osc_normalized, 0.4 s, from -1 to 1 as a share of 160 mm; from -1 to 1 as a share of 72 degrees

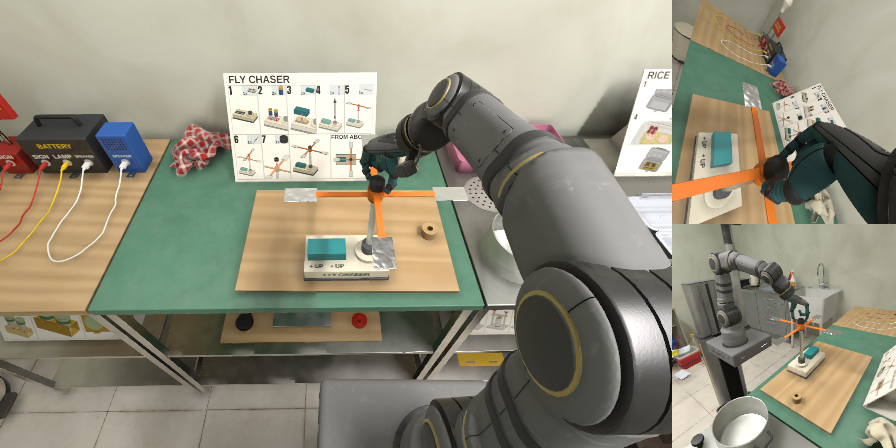R 462 88 282, -2 -1 -100, 74 68 -2, 22, tips 13 15 104, 12 63 105, 6 36 61. Base. Head 1 50. Camera 16 160 698, 64 1 -77, 1 -100 0

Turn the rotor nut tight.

[-0.004, 0.005, 0.001, 0.003, -0.004, 0.637, 0.44, 0.000, 0.000, 0.000, 0.006, 0.002, 0.000, 0.000, 0.003, 0.007, 0.000, 0.000, 0.000, 0.000, 0.000]
